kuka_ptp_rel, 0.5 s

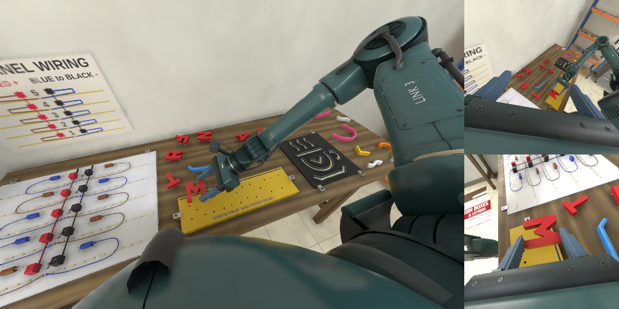R joints 111 34 -146 118 -129 -9 31, 386 -33 85, 8 78 -62, 99 -11 0, 66. L joints 84 64 -29 86 -55 90 -24, 449 307 511, 38 -83 -40, -90 -43 5, 110. Torso joints 425. Base. Head -20 46. Camera 105 -28 505, 65 -24 -72, -35 -94 0

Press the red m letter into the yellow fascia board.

R: PTP_REL {A1 -3.90, A2 -0.31, A3 2.11, A4 0.35, A5 -10.90, A6 0.34, A7 6.13}
R: GRIP(56.2)
L: PTP_REL {A1 0.66, A2 -0.34, A3 -0.12, A4 -0.45, A5 -0.19, A6 0.39, A7 0.24}
SET_torso({t1 -2.8})
